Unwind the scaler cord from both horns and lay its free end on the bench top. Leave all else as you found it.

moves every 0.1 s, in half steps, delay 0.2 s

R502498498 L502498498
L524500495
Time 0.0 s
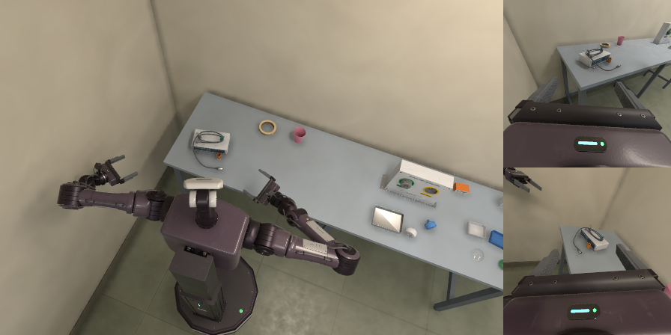C561 R517875441431522569558461571110e602827336 L368888465573525563565501424110e348808386

L560502492500498500500
R502500496 L586504490500496500500
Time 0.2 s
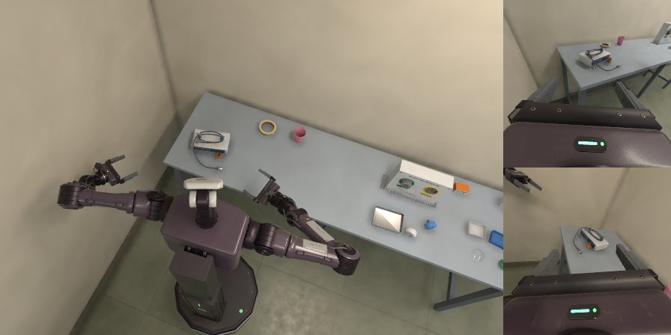C561 R517875441431522569558461571110e602827336 L370888465573525563565501424110e348807386

L600504489500496500500
L606506487500496500500
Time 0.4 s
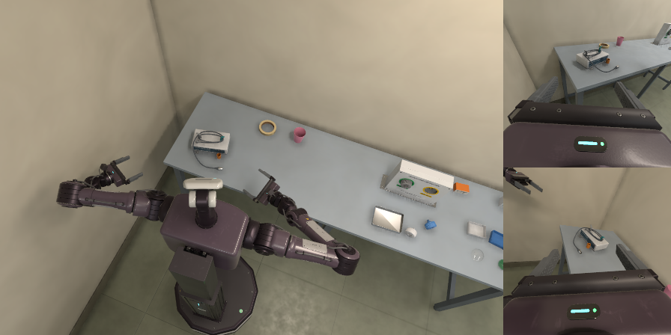C561 R517875441431522569558461571110e602826336 L379889464572525564566501425110e349803387

L606506487500496502500
L606506487500496500500
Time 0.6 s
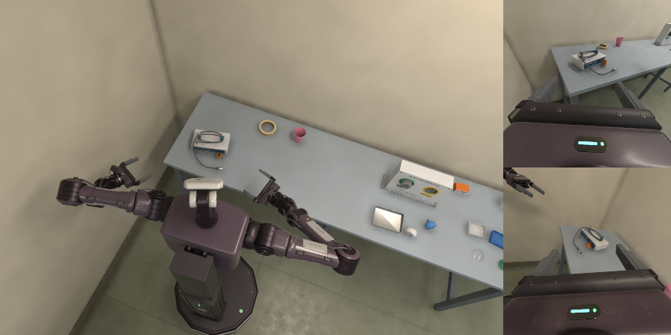C561 R517875441431522569558462571110e602826336 L391890463571525565568501426110e350801388

L606506487500496500500e498514514
L606506489e494524514
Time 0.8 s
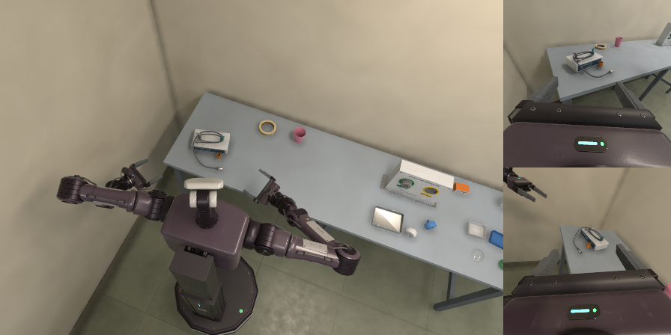C561 R517875441431522569558462571110e602826336 L403891462570525567569501427110e350801389

L604506489500498500500
L596506489500496500500
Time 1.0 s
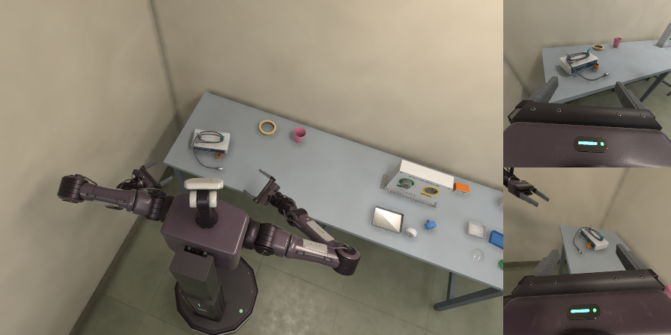C561 R517875441431522569558461571110e602826336 L415891461569525568570501428110e349803391

L584506488
L556502492500498500500
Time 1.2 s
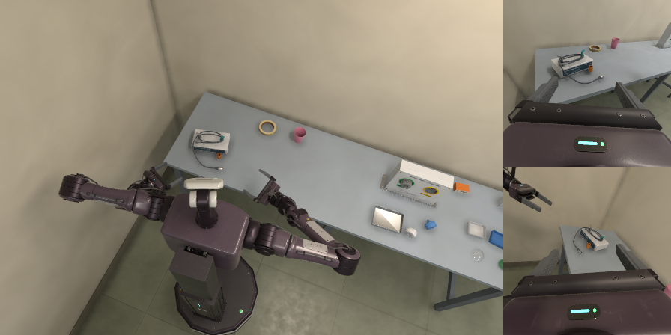C561 R517875441431522569558461571110e602826336 L426892460568525569571501429110e349808394

L522500495
hold
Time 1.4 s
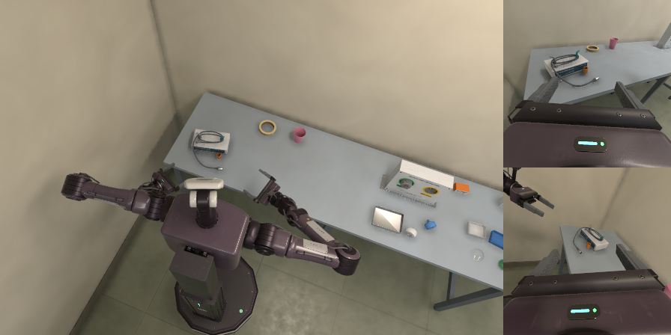C561 R517875441431522569558462571110e602826336 L433893459567526569571501430110e348812397

hold
hold
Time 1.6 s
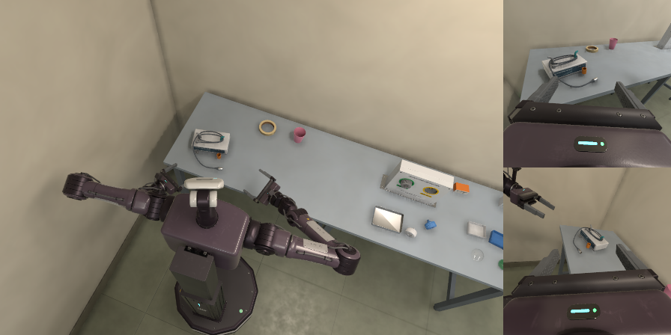C561 R517875441431522569558462571110e602826336 L434893459567526569572501430110e348812397

L500498500
B500501501
B499505509
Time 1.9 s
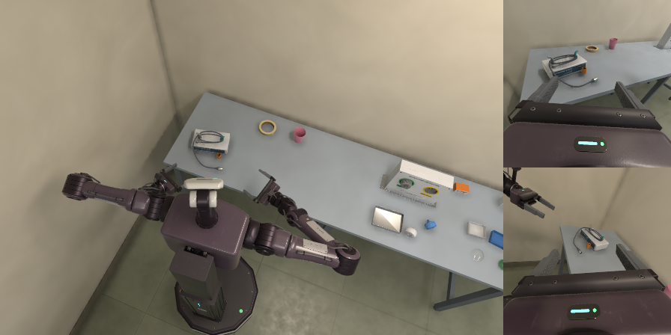C561 R517875441431522569558462571110e602826336 L433893459567526569572501430110e348812397

B498512522
B496521536
